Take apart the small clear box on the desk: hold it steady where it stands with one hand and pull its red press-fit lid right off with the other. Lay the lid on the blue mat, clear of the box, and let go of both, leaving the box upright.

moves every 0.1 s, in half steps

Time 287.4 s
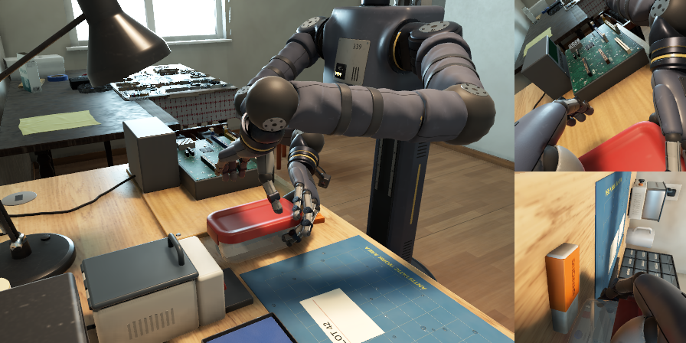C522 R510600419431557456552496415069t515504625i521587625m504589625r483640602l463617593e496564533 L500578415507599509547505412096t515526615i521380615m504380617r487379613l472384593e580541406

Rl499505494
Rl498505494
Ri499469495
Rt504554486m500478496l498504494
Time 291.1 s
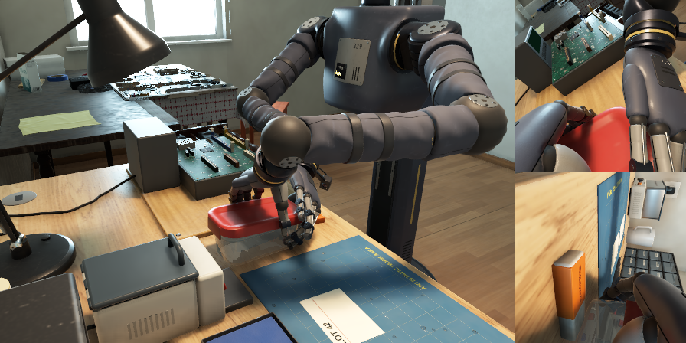C522 R511601419432559456551494414068t507507624i519589625m502591625r483642601l462624584e497566533 L505591416507599509547505412096t519509623i521391623m503404626r487402622l472396602e586546406

L494486499
L494492499t496454500i499531506m502518498r502510501
hold
hold
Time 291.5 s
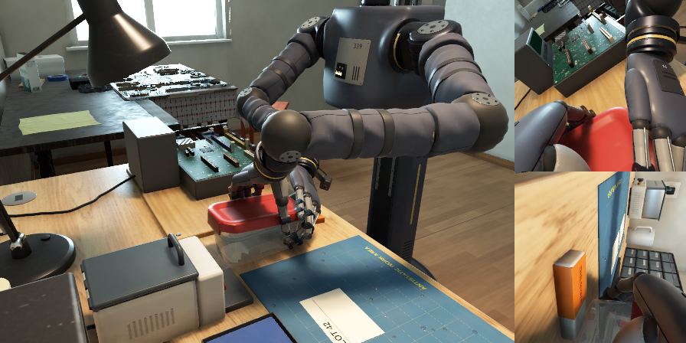C522 R511601419432559456551494414068t506507624i519589625m502591625r483642601l462624584e497566533 L505590416507599509547505412095t518509623i521392623m503404626r488401622l472396601e586545406

Lt495455500
R494526501 L494496499
R494520501 L490484502502500502500
R494514501504500499500 L487474504503500504500
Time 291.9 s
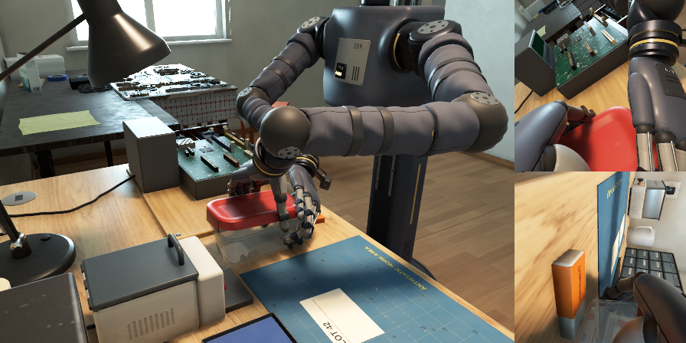C522 R511601419432559456551495414068t507507624i519589625m503591625r483642601l462624584e497566533 L505588417506599510547506412096t518509623i521392623m504404626r488401622l472396601e586545405

R496512501502500502500 L480476501501500506500t494455500l499502501
R496510501 L473482496499500506500
L468486493497500507500
L467484487497500507500
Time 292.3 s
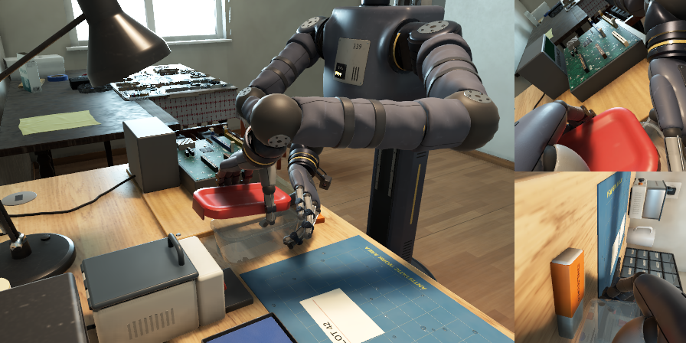C522 R510601419432559456551495414069t509507624i520589625m503591625r483642601l462624584e497566533 L499584416501600509547507412095t516508623i521392623m503404626r487401621l472395601e583544406

L471478485497502507500
L477470482497498505500e486480500
L489462482498484502500t496456500m502519498l500502502
L507458479502470500500
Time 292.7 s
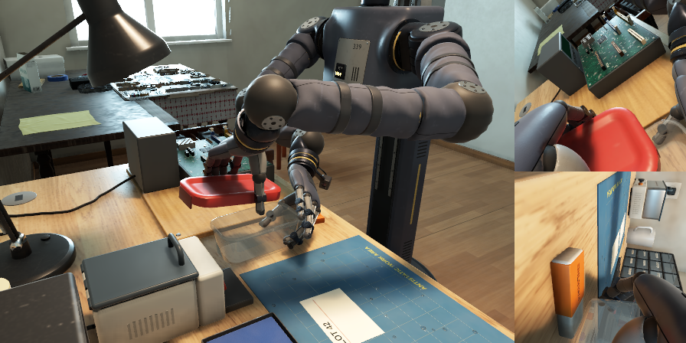C522 R510601419432559456551495414069t509507624i520590625m503591625r483642601l462624584e497566533 L494577413498600507551507414095t516508623i521392623m503404626r487401621l472395601e580541406

R496512501502500500500 L532460472506464499500
L551466467506464497500t496457500i498530505l500505503
L565476463506464497500
L573484462506464497500
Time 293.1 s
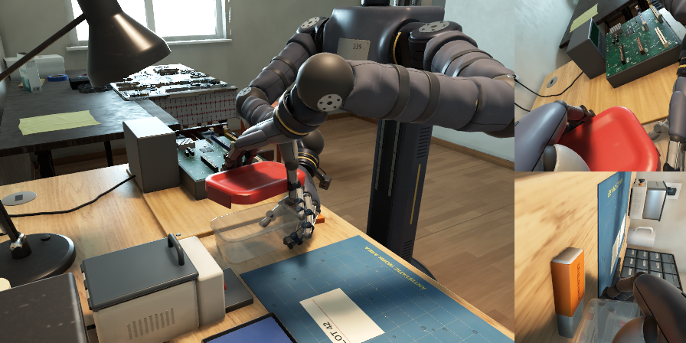C522 R510601419432558456551495414069t509507624i520589625m503591625r483642601l462624584e497565533 L507569405497599510575509434095t516508623i520393623m504404626r487401621l472395602e595538403

L578494459506464497500
L580500456506466497500
L578506457508466497500
L576512457506464497500
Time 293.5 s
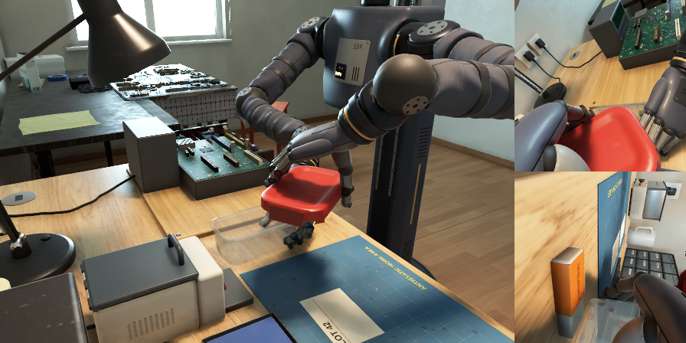C522 R510601419432558456551496414069t509507624i520589625m503591625r483642601l462624584e497565533 L524569396496599514590510457095t516508623i520393623m504404626r487401621l472395602e617533404

L576520457506464497500t496458500i499528505r501512501l500506503
L574528457506466497500
L568542460506464497500
L561552464505464495500t495458500l500504502
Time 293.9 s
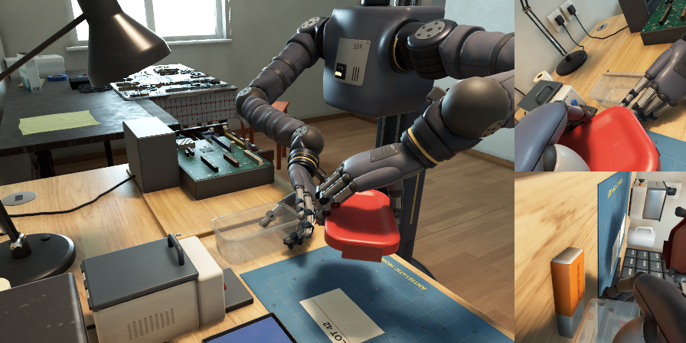C522 R510601419432558456551496414069t509507624i520590625m503591625r483642601l462624584e497565533 L541577387494598516598509485095t516508623i520393623m504404626r487401621l471396602e634526409

L551562467505466495500
L542570473504464497500
L533570480504464497500
L522564486506464497500
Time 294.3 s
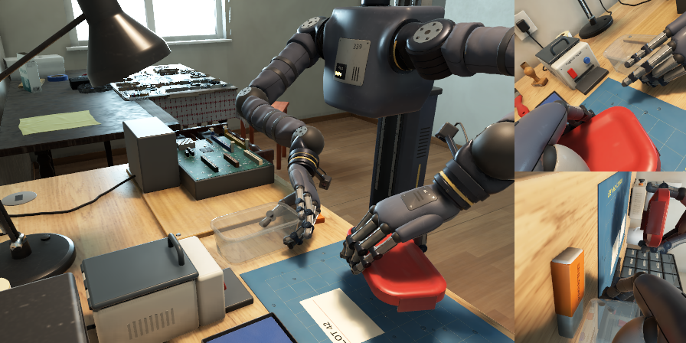C522 R510601419432558456551496414069t509507624i520590625m503591625r483642601l462624584e497565533 L549591382491598518599507512094t516508623i520393623m504404626r487401621l471396602e641520412

L511556492506464497500
L507548495504466497500
L504538497502476498500
L502528500502486498500
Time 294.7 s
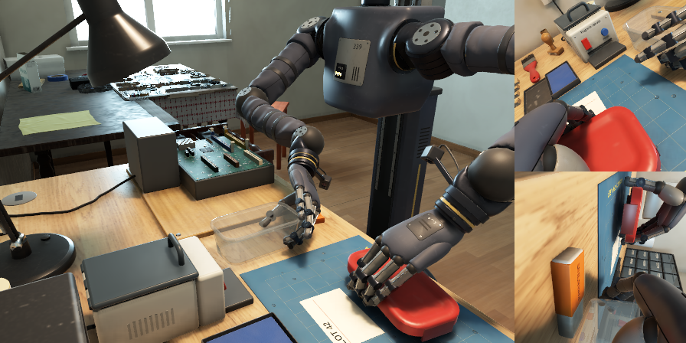C522 R510601419432558456551496414069t509507624i520589625m503591625r483642601l462624584e497565533 L551601381489598519594504534094t516508623i520393623m504404626r487401621l471396602e641520413

L498514500502494500500
L498506500500498500500
hold
hold
Rt507540493i500481499m501482498l500500499 Lt496469502i499521505m502514500r501509501l500503502
